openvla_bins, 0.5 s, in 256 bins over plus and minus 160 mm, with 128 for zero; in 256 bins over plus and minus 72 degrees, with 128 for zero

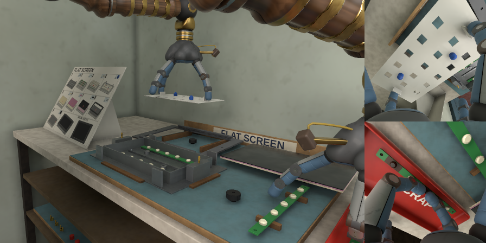R 274 171 395, -6 97 22, 69 -12 71, 6, tips 0 -12 163, 138 0 162, 0 13 163, -140 0 160. L 3 -99 908, -2 98 18, 72 14 -68, 195, tips 0 112 177, 140 0 161, 0 -117 174, -139 0 161. Camera 1026, 2 -98 -18

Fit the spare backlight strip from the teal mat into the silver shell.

119 96 127 127 128 128 23 128 124 128 133 128 126 128 132 128 124 128 126 128 128 128 128 128 128 254 128 128 128 128 128 128 128 128 128 128 128 128
